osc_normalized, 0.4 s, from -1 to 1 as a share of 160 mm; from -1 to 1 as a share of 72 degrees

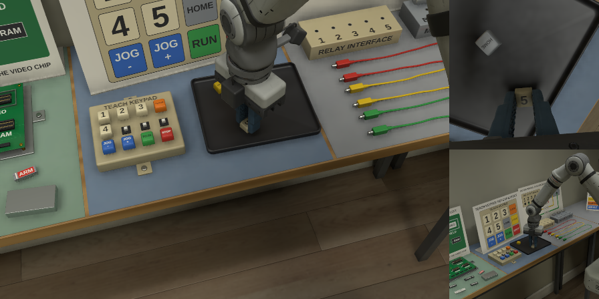R 571 85 29, 0 0 -100, -92 -38 0, 19. Camera 89 281 685, 55 -17 -82, -33 -94 -2

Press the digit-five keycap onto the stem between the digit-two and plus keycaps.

[0.062, 0.248, 0.182, 0.000, -0.001, 0.202, 1.00]
